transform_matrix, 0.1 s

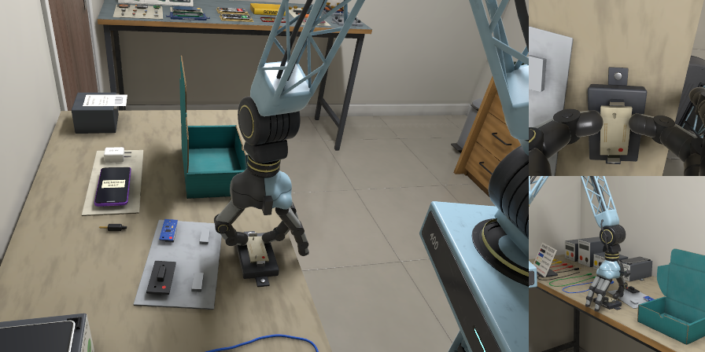R 475 -156 27, 0 0 -100, -98 -22 0, 28, tips 0 -28 158, 30 95 176, 0 23 160, -30 95 176. Base. Camera 504 498 624, -4 -83 -55, -100 -1 9
matrix: 0.220 -0.975 -0.001 0.475 -0.975 -0.220 -0.001 -0.156 0.001 0.001 -1.000 0.027; gripper: 0.028; thumb: 0.000 -0.028 0.158; index: 0.030 0.095 0.176; middle: 0.000 0.023 0.160; ring: -0.030 0.095 0.176
base: 0.000 0.000 0.000

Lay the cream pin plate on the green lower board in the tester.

matrix: 0.222 -0.975 0.003 0.475 -0.975 -0.222 0.000 -0.156 0.001 -0.003 -1.000 0.026; gripper: 0.013; thumb: 0.000 -0.021 0.155; middle: 0.000 0.012 0.155
